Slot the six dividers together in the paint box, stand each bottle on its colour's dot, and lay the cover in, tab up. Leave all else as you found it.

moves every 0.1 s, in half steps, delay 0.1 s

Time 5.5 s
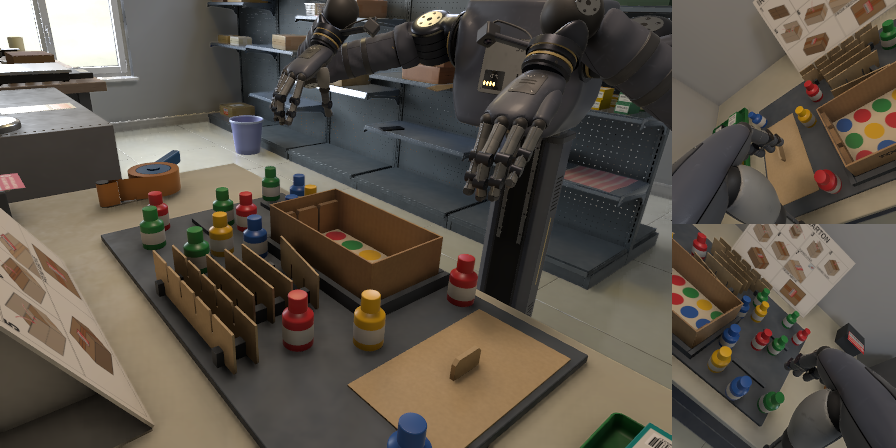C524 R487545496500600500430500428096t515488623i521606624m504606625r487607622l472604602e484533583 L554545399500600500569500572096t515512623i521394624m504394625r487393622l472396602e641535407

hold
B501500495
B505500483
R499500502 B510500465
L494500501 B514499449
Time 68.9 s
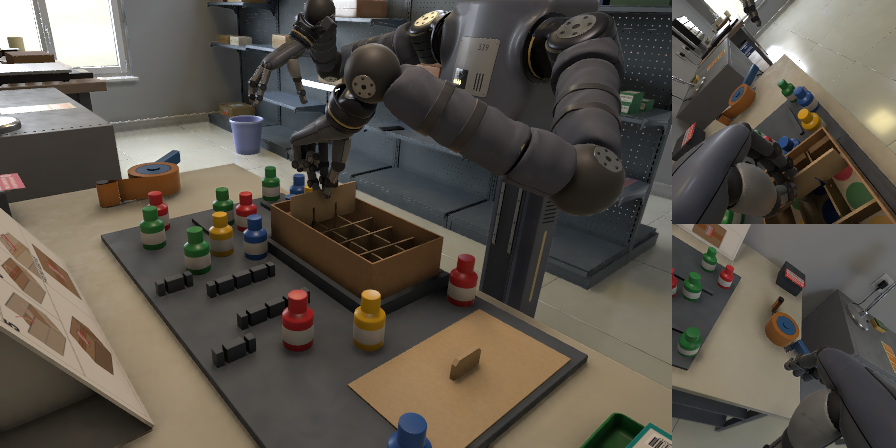C524 R468546537500600500409500459096t515488623i521606624m504606625r487607622l472604602e498533619 L497563434495600501560504420000t514462624i524446626m506447626r490459562l479460556e583545400

hold
L501508498t501492498i499504499m500504498
L501520498t502486495i499506498m500507496r499499498l500499498
L501534498t502483493i498508497m500509495r500500497
L500544500r500500497l500499498
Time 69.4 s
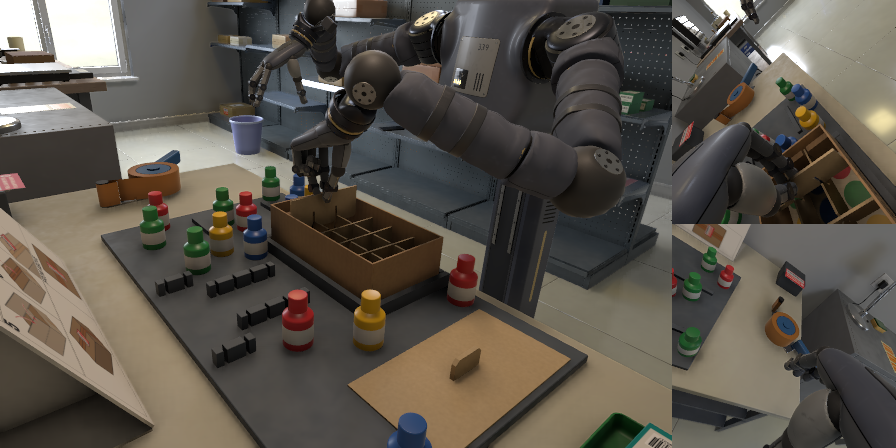C524 R468545537500600500409500459096t515488623i521606624m504606625r487607622l472604602e498533619 L497567434495600501560504420000t515460624i523447626m507448625r490459560l478459555e584547401

L500550500r500499497l500499498
L500546500r500499497l500499498
L501538498l500499498
L500526500
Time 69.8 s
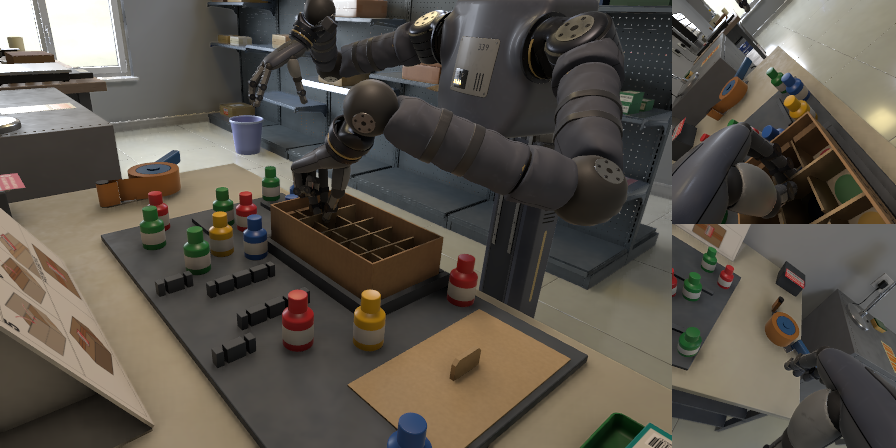C524 R468546537500600500409500459096t515488623i521606624m504606625r487607622l472604602e498533619 L497575434495600501560504420000t515460624i523447626m507448625r490458557l478458552e586550402

Lr499499499l500500499
hold
hold
L501502498t501488496i499505498m499506497
L501498498t500496499i500502499m499502499
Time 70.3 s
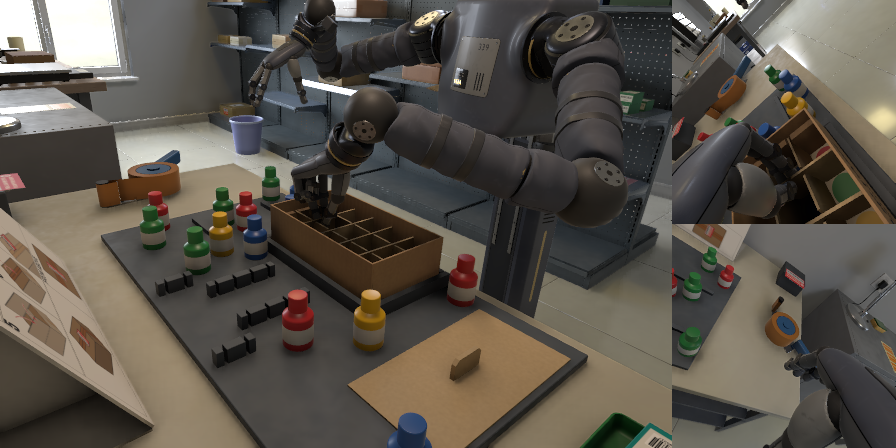C524 R469545537500600500409500459096t515488623i521606624m504606625r487607622l472604602e498533619 L497576434495600501560504420000t514460624i523448625m507448625r490458556l478458551e586551402

L500496500t500501500i500499500m500499500
L500492500t500502500i500498500m500498500
L500482500t500503500i500497500m501497500
L500466500t500504500i500496500m500496500
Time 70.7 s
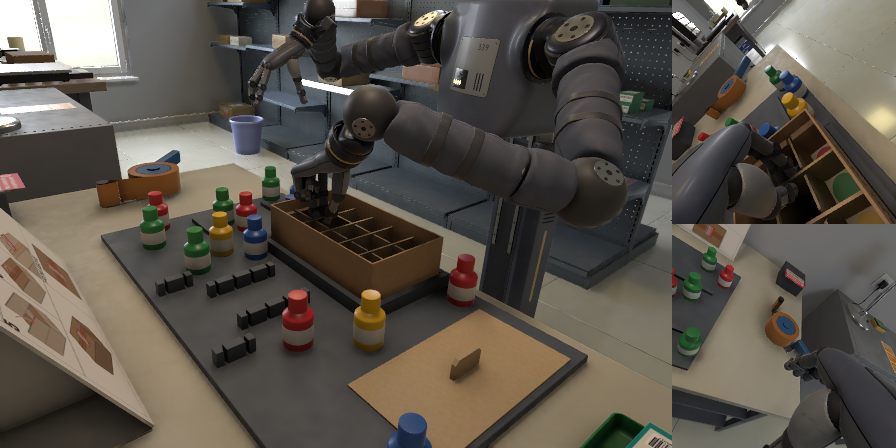C524 R468546537500600500409500459096t515488623i521606624m504606625r487607622l472604602e498533619 L497574434495600501560504420003t514463624i524445625m507445625r490458556l478458551e586550402

L500444500t500506500i500492500m500492500r501502503l501502502
L500428500t501504500i500494500m499493500r500502506l500501502
L502438501m499496500r500501506l501502505
L502458501r500500503l500500504
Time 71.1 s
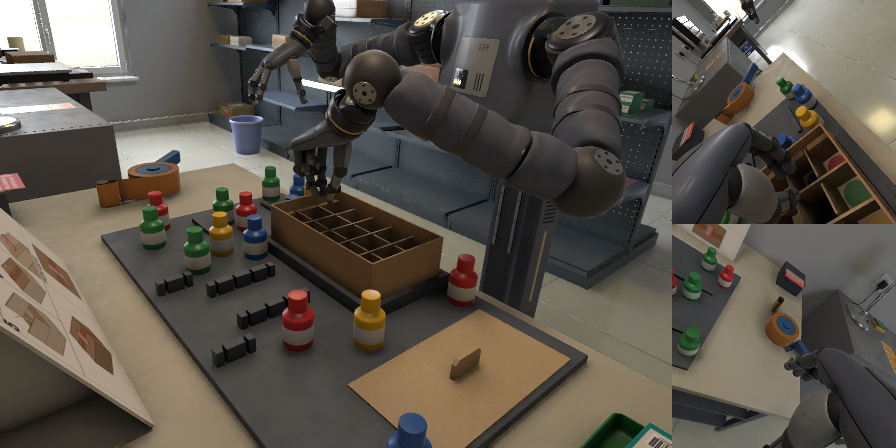C524 R468545537500600500409500459096t515488623i521606624m504606625r487607622l472604602e498533619 L497561434495600501560504420015t515468624i524438625m507438625r490460562l478460554e583545400

L500480500r500500502l500500502
Lr500500502l500500502
Lr500500502
Lr500500502
Ll501500501
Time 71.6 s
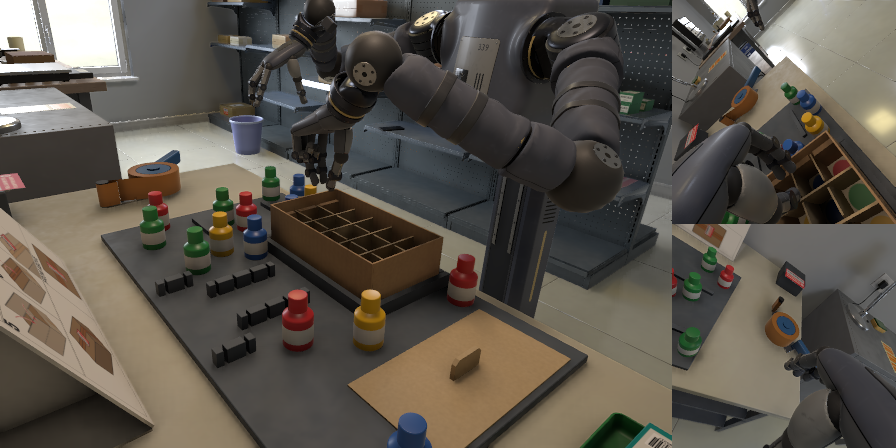C524 R468545537500600500409500459096t515488623i521606624m504606625r487607622l472604602e498533619 L497559434495600501560504420016t515469624i524438625m507438625r490460566l479460559e582544400

Lr500500501
Ll501500501
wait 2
Lt500501501i500498501
Lt499510502i499487502m499507494
Lt500525502i498472502m499519476
Lt500536499i495465498m500519459
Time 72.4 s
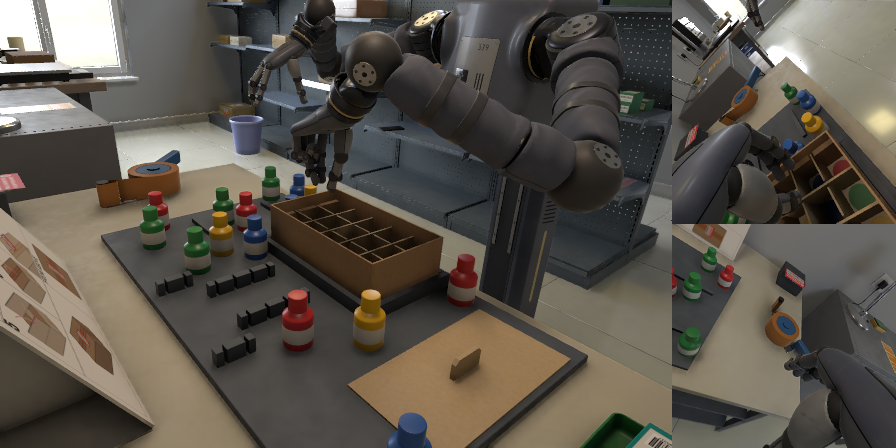C524 R468545537500600500409500459096t515488623i521606624m504606625r487607622l472604602e498533619 L497559434495600501560504420036t515486627i522416628m505453608r490460566l479460559e582544400

Lt501532497i495471496m501507462
Li494485496m501500479
Lt500508498m500500493
Lm500500496
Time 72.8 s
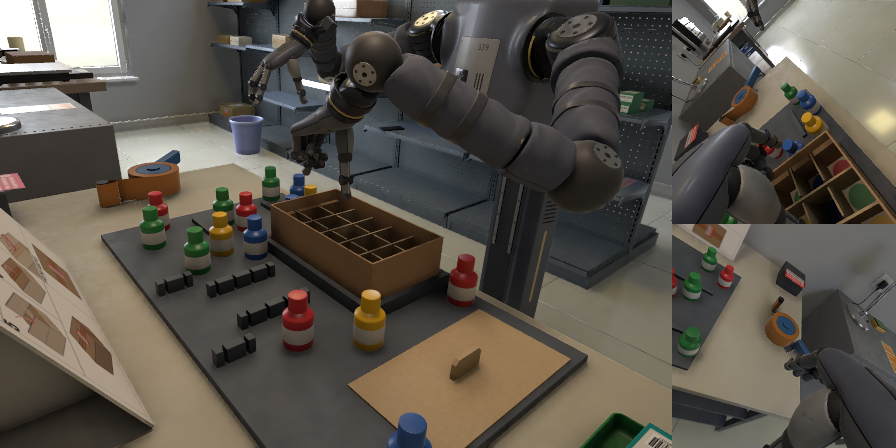C524 R468545537500600500409500459096t515488623i521606624m504606625r487607622l472604602e498533619 L497559434495600501560504420070t515511623i516395624m506457578r490460566l479460559e582544400

hold
hold
Lm500500499
L496500502t500496501i500511502
L481502511498506503500t500489501i500518502
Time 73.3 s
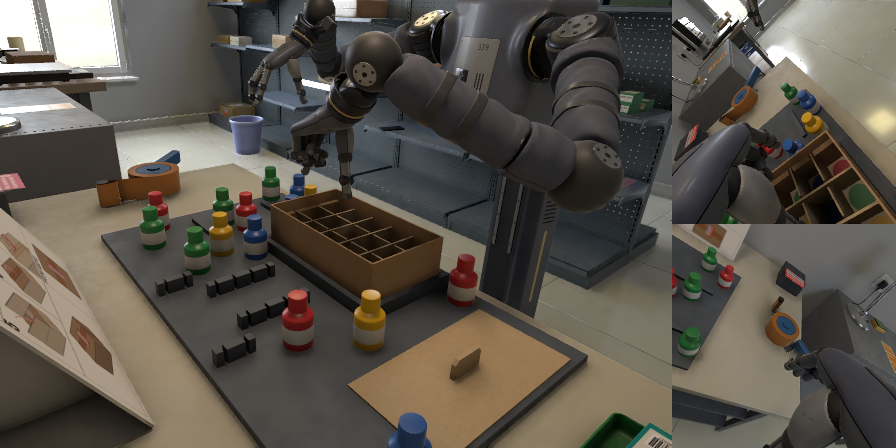C524 R468545537500600500409500459096t515488623i521606624m504606625r487607622l472604602e498533619 L497559434495600501560504420065t515509624i515402625m506456574r490460566l479460559e582544400

L461504522496512507500t500487501i500515501
L435508536493520510500t500488500i500511500
L415510544491524513500t500489500i500511500
L406510551492528516500t500488500i500511500
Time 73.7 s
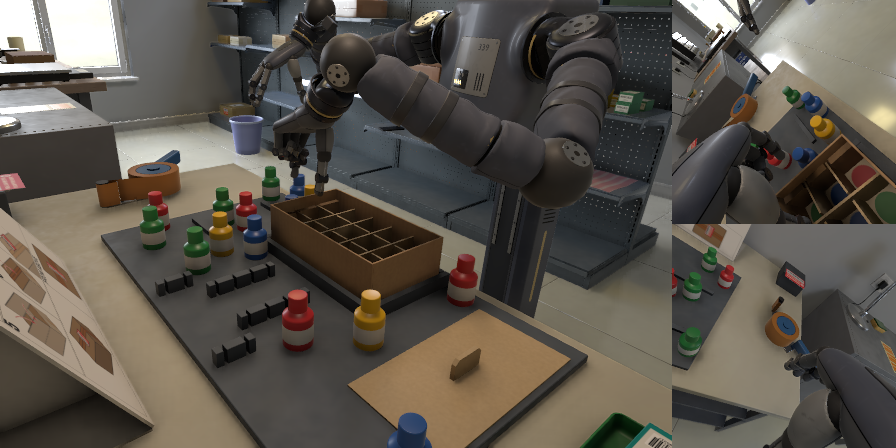C524 R468545537500600500409500459096t515488623i521606624m504606625r487607622l472604602e498533619 L484561440488599498549504413043t515495624i515417626m506456574r490460566l479460559e569544406

L405510552492528516500t500488500i500510500
L406510551491528518500t500490500
L406510551491528518500t500501500i500502500
L406512548491528518500t500496500i500508499m500500499r500500499l500500499
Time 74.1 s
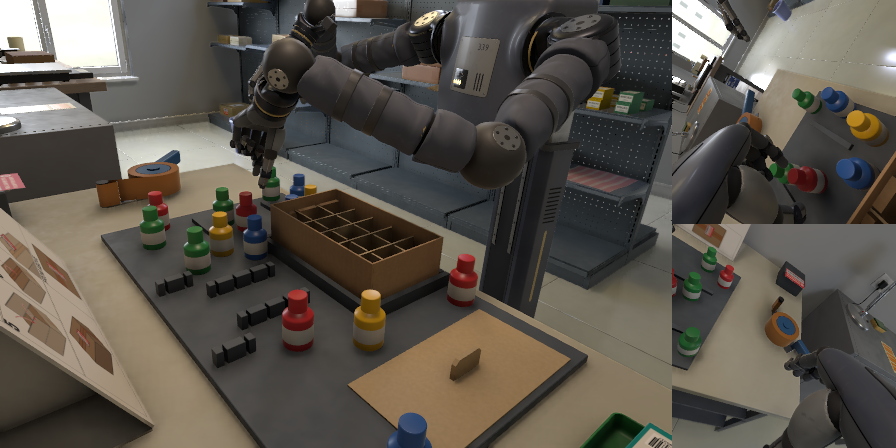C524 R468545537500600500409500459096t515488623i521606624m504606625r487607622l472604602e498533619 L463563451476597496529503404027t515484625i515427626m506457574r490460566l479460559e552541418

L415516544490526515500t500497500i500501500m500499500r500501500l500501500
L441526531493518510500t500495500m500500501r500500501
L471532514497508505500t500497500m500500501r500500501l500500501
L492522502499502504500
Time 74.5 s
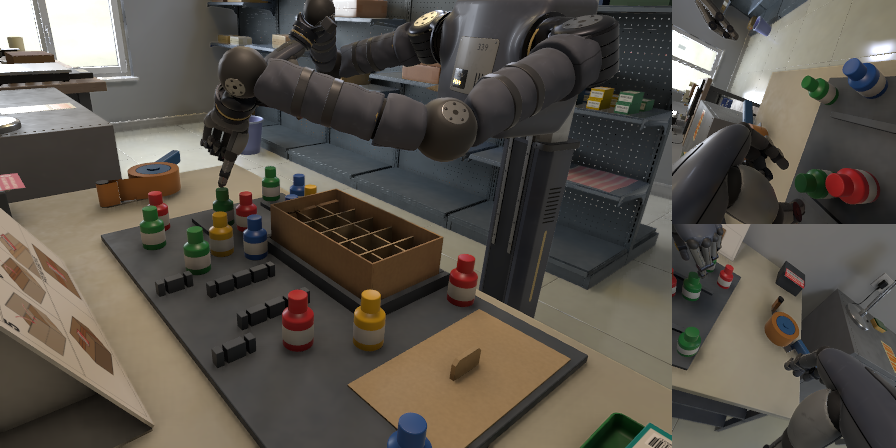C524 R468546537500600500409500459096t515488623i521606624m504606625r487607622l472604602e498533619 L450568458469595495515500401023t515480625i516428626m506456575r490460566l479461559e542537430

hold
hold
hold
L502508501t500494500i500506500
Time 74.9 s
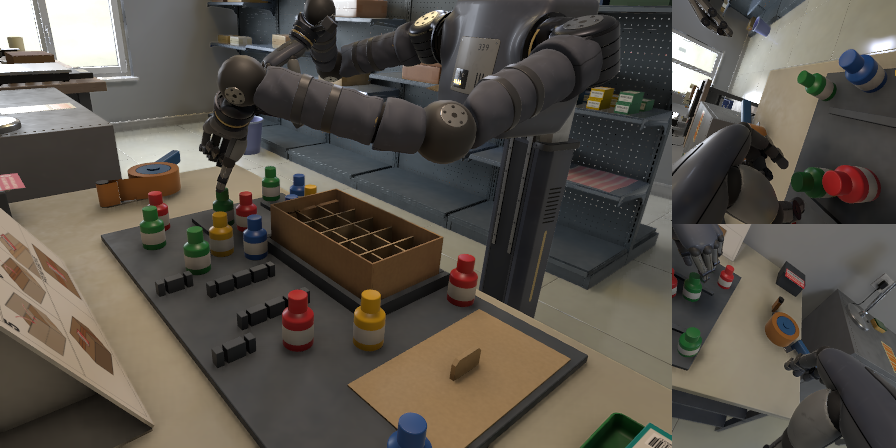C524 R468546537500600500409500459096t515488623i521606624m504606625r487607622l472604602e498533619 L450569458467594495515500401021t515479625i516428626m506456575r490460566l479461560e542537430

L502518501
L501522498t500494499i500506499m500500499r500500499l500500499
L501518498t499497500i499504500l501500500
L500510500t500496500i500505500
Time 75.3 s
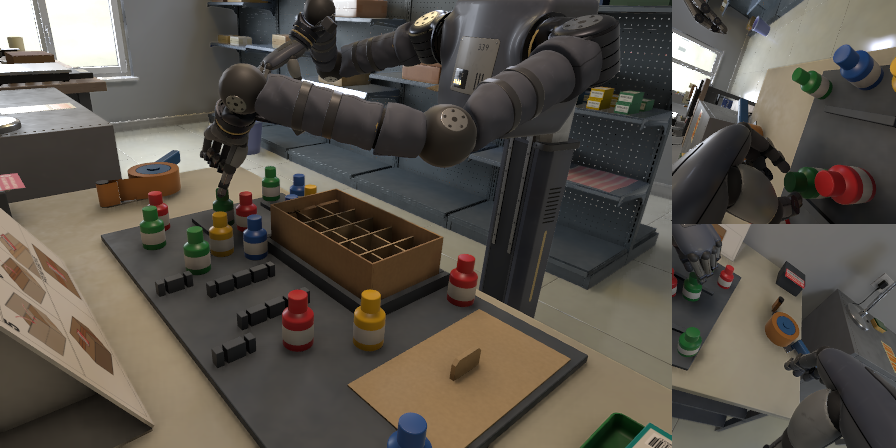C524 R468546537500600500409500459096t515488623i521606624m504606625r487607622l472604602e498533619 L450573458468594495515500401011t515472624i515435626m506456574r490460566l479461559e543539430

hold
L500500500t500499499
L500498500t500495498i500506498m500500499r500500499l500500499
L500482500t500490498i501510497m500500497r500500497l500500497
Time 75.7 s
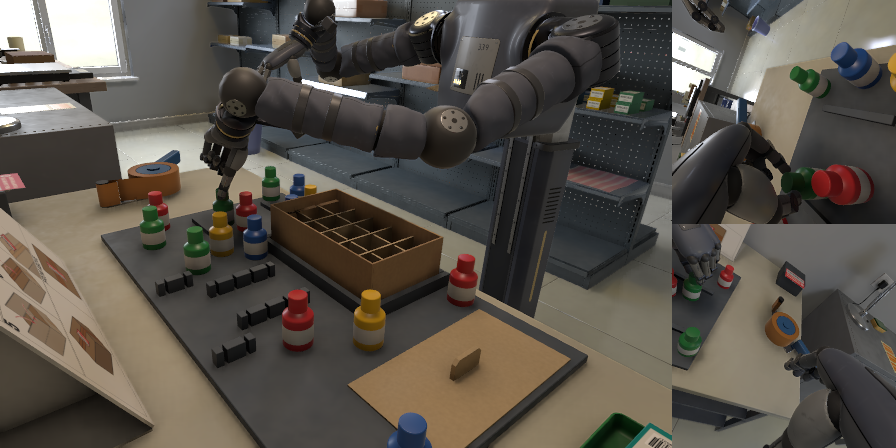C524 R468546537500600500409500459096t515488623i521606624m504606625r487607622l472604602e498533619 L450573458468594495515500401010t515472624i515437626m506456573r490460566l479461559e543540430

L500460500t501489497i502511496m500500497
L500430500t501488497i502511497m500500497r500500497l501500497e491462489
L505408496m500500497r500500497
L524408482500504500500m500500497l500500498
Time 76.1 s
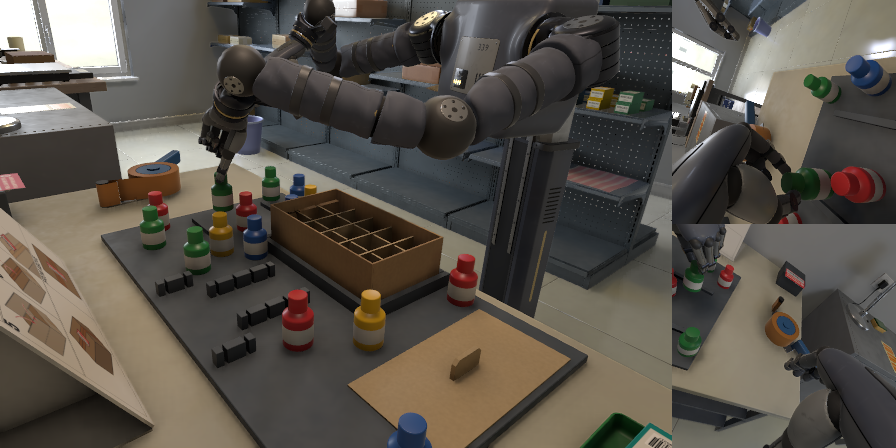C524 R468546537500600500409500459096t515488623i521606624m504606625r487607622l472604602e498533619 L451557457467594495515500401008t515471624i516438625m506456569r490460561l479461555e541533428

L545426468501506498500m500500497r500500497l500500498
L567458451501506498500
L579484439500508500500m500500497r500499497l500499498
L585500434500510500500
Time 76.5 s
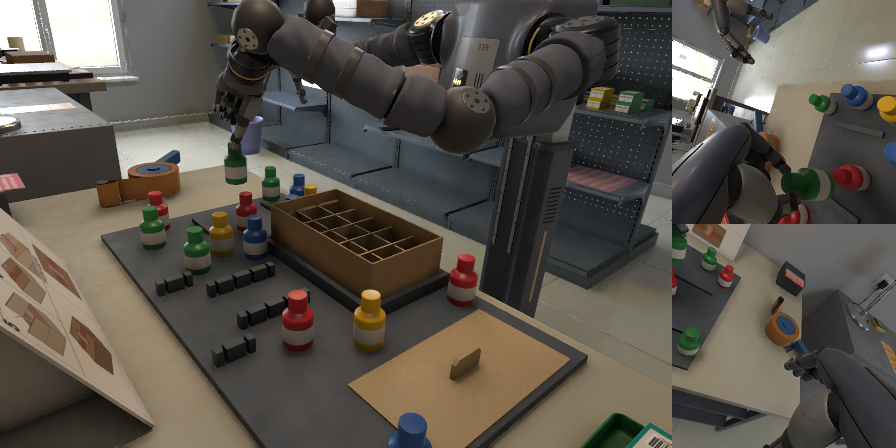C524 R468545537500600500409500459096t515488623i521606624m504606625r487607622l472604602e498533619 L465549446467594497509500400008t515471624i516438625m507456565r490460558l479460553e549533418

L585502434501510498500m500500497l500499498
L586502435499510497500m500499498r500499499
L581502439499508497500
L560510456501506498500e555508464
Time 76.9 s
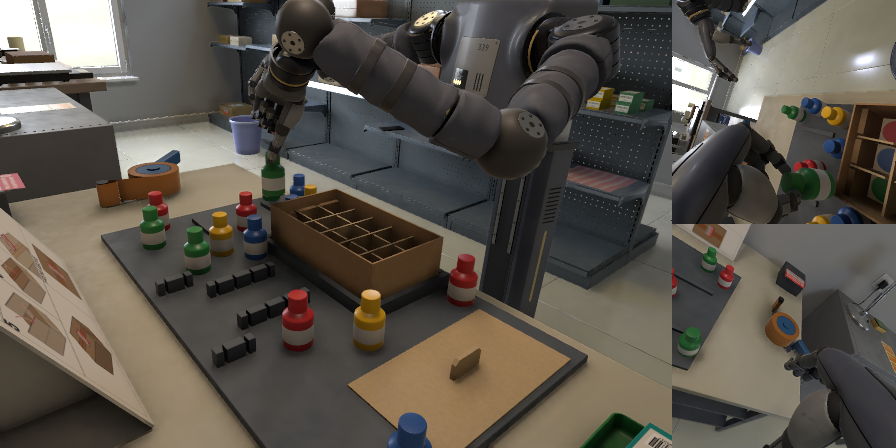C524 R468546537500600500409500459096t515488623i521606624m504606625r487607622l472604602e498533619 L481549435467595498504500400009t515471624i516438625m507455563r490459557l479459551e563537407

L535518473t502488497r499499499l500499499
L515514488500502500500
hold
hold
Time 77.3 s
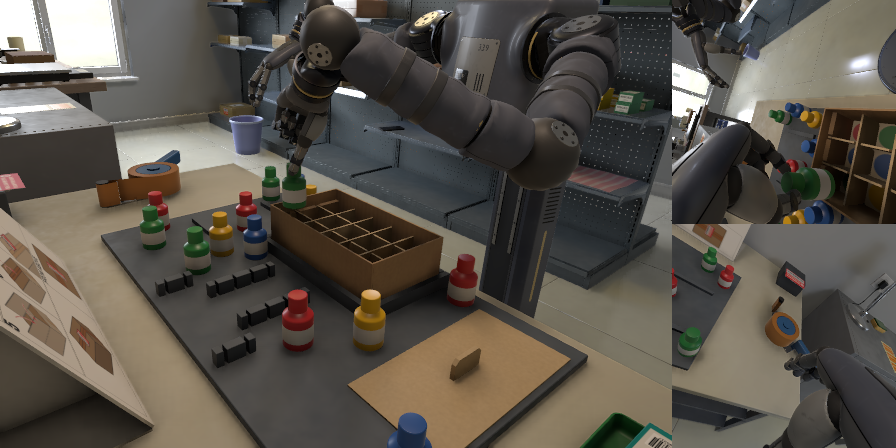C524 R468546537500600500409500459096t515488623i521606624m504606625r487607622l472604602e498533619 L485552431467594499502500400009t516470624i516438625m507455563r490458556l478458551e568538404

hold
L499504502
L498508503
L499522504
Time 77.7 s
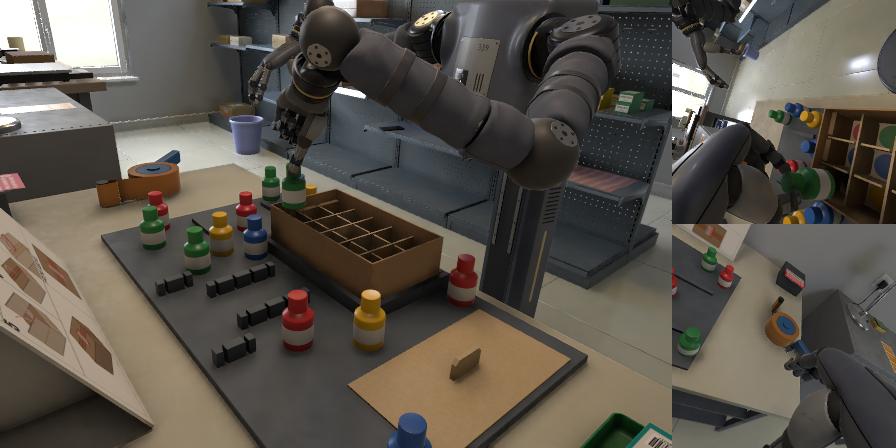C524 R468545537500600500409500459096t515488623i521606624m504606625r487607622l472604602e498533619 L485553432467594499502500400009t516470624i516438625m507455563r490458556l478458551e568538404

L501536503
L501554498
L501566498
L500564500
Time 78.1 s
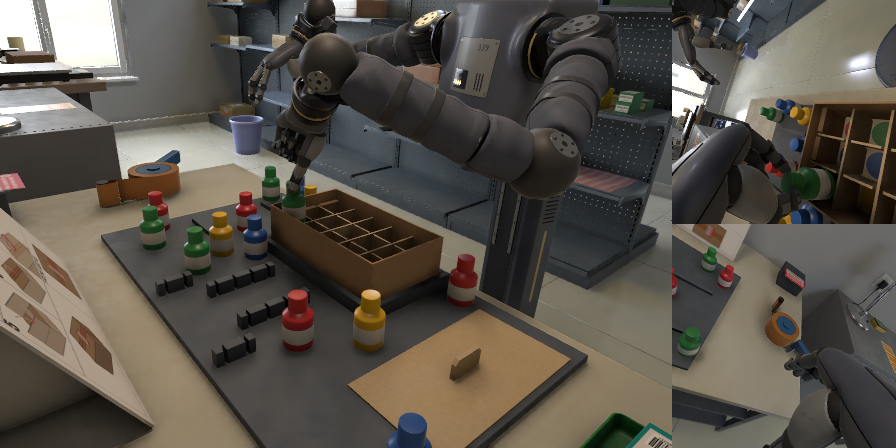C524 R468545537500600500409500459096t515488623i521606624m504606625r487607622l472604602e498533619 L485565432468595499502500400009t516470624i516438625m507455563r490458556l478458551e571543405

L500554500
L500538500
L500524500
hold
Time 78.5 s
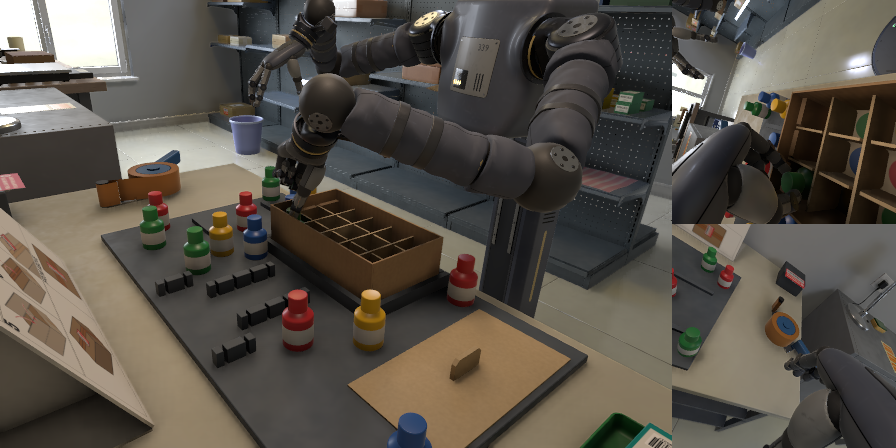C524 R468545537500600500409500459096t515488623i521606624m504606625r487607622l472604602e498533619 L485572432467595499502500400009t516470624i516438625m507455563r490458556l478458551e572547406

hold
Lt501491498i501508498r500499500
L500500500t500497499i500503499
Lt500501500i500499500r500501500
L500496500t500502500i500498500r500501500
L500478500t500503500i500497500
L501458506501500498500t500504500i500496500
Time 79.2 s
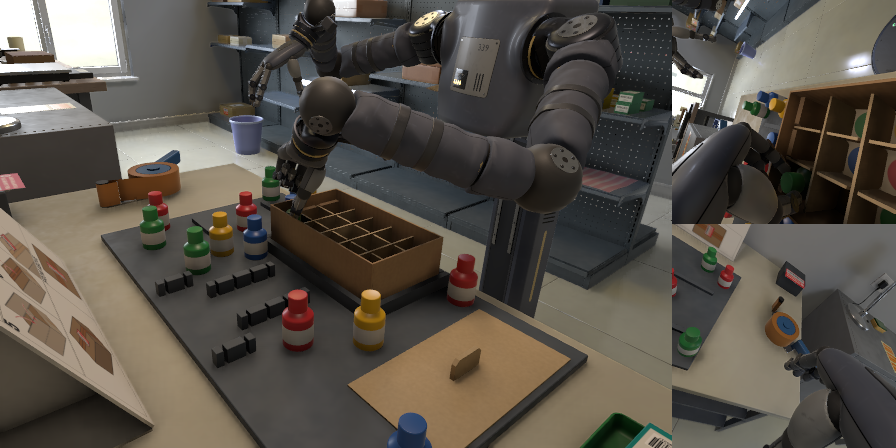C524 R468546537500600500409500459096t515488623i521606624m504606625r487607622l472604602e498533619 L485572432467595499502500400012t515473624i516435626m507455563r490458556l478458550e572546406

L504446534501496491500t500507500i500493500m500502503r500500503l501502502
L508450568502494479500t500504500m500502507r500501503l500502505
L509468595502490472500m500502507r500501507l500501504
L510490608501488469500m500500506l500501506
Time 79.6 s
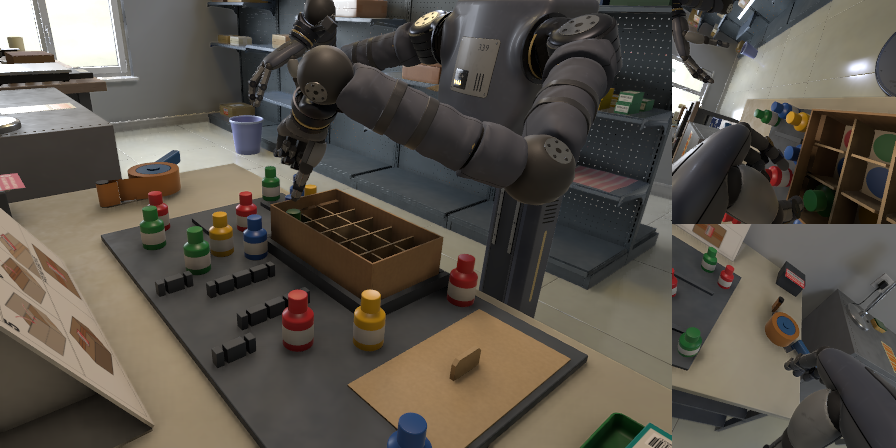C524 R468545537500600500409500459096t515488623i521606624m504606625r487607622l472604602e498533619 L487561444480598499507500400020t515478624i516428626m507458569r490459560l478460555e566543408

L512508609504488469500m500499504r500500504
L512520597504488472500m500499503r500500502
L508534563502492482500r500500502l501500502
L504540529501496491500
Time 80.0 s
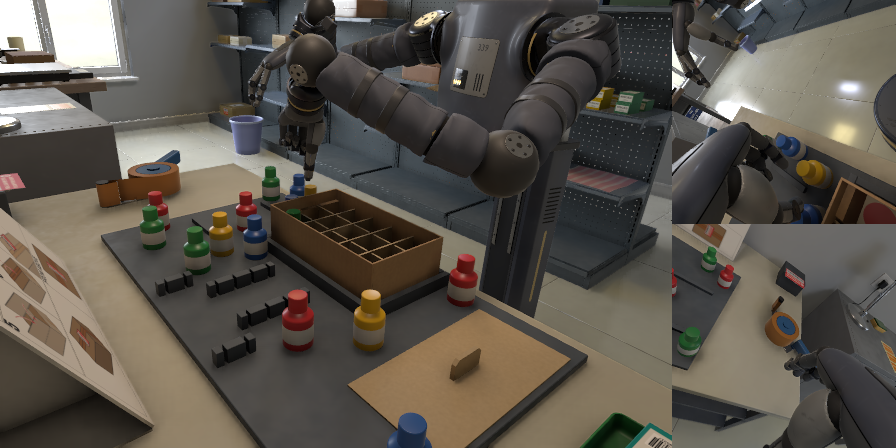C524 R468546537500600500409500459096t515488623i521606624m504606625r487607622l472604602e498533619 L490564463498600500514500401021t515478624i516428626m507457573r490459565l478461559e559546415

L502528508
hold
hold
hold
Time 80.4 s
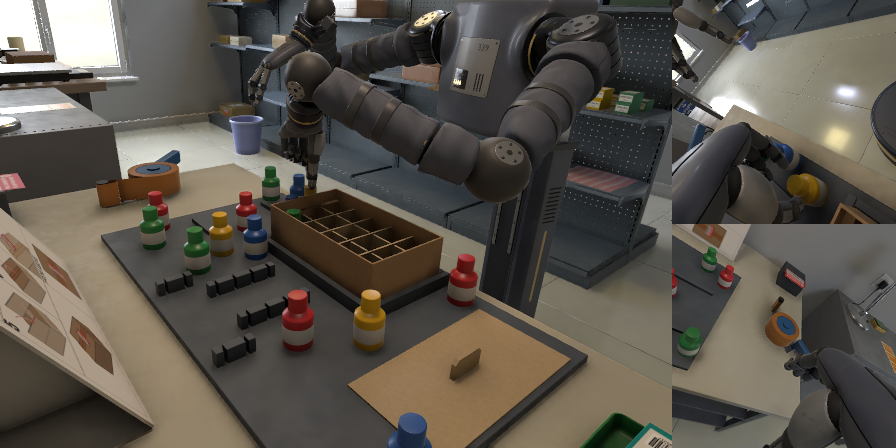C524 R468545537500600500409500459096t515488623i521606624m504606625r487607622l472604602e498533619 L490569465500600500515500401021t515478624i516428626m507457574r490459566l479461560e559548416

L500508500t500492500i500509500
L501518498t500498500i500503500
L501522498t500493499i500507498m500500499r500500499l500499498
L500518500t500496500i500506500m500500501r500501500l500499500
L500510500t500497500i500503500r500500501
